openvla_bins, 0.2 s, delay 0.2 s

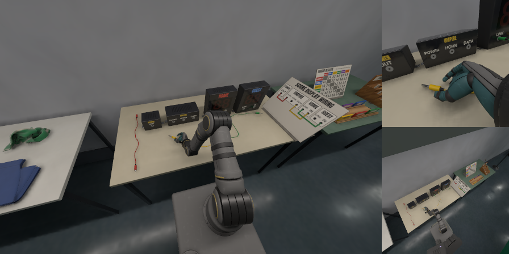R -100 74 905, -75 13 65, 40 -69 60, 18, tips 13 18 105, 13 61 105, 6 37 62. Base. Head -14 49. Camera 758, 0 -66 -76

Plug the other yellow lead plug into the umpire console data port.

125 129 131 128 128 128 57 128 128 128 128 128 128 128 128 128 128 128 128 128 128
